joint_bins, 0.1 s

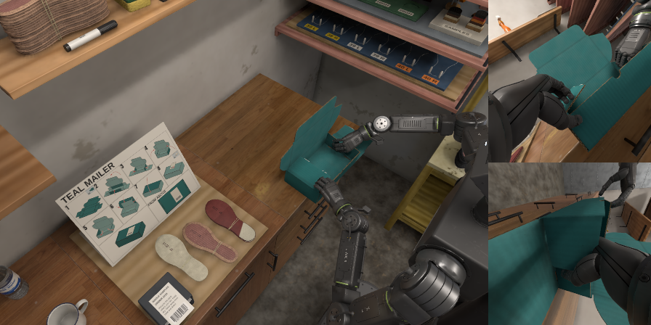R joints 41 68 -62 93 120 -29 -119, 543 -297 937, 70 4 -71, -5 100 0, 0, tips 14 33 103, 17 44 105, 3 43 105, -10 42 101, -23 41 91. L joints 14 20 -55 121 -27 -49 52, 459 -52 992, 58 -33 -75, -69 29 -66, 32, tips 13 -17 104, 18 -62 105, 3 -62 105, -11 -60 102, -23 -63 92. Torso joints 802. Base. Camera 222 696 2082, 39 -47 -79, -76 -65 1

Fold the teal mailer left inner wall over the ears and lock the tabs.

128 128 128 128 128 128 128 0 128 128 128 128 128 128 128 128 128 128 128 128 128 128 128 128 128 128 128 128 128 128 102 128 128 128 128 128 128 128 128 128 128 128 128 128 128 128 128 128 128 128
